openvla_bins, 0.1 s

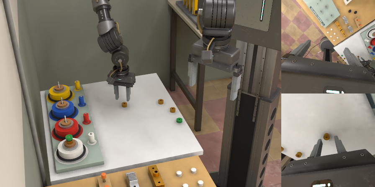R -79 16 1803, 2 84 55, -96 -13 25, 40. L 188 -15 1067, 3 84 55, -80 -31 51, 110. Base. Camera 1041, -3 -84 -54

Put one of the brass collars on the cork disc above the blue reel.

129 129 128 128 128 128 94 128 128 128 128 128 128 255 128 128 128
